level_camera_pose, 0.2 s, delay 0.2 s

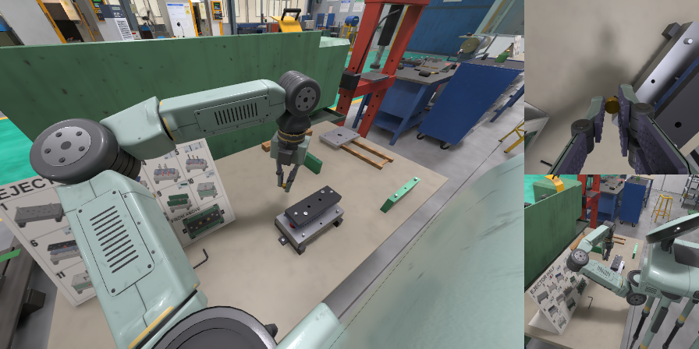R 66 358 361, -1 100 1, 93 1 -37, 13. Base. Camera 504, 0 67 74, 100 0 0
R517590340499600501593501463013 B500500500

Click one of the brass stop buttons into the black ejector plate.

R531588326500600500590500456000
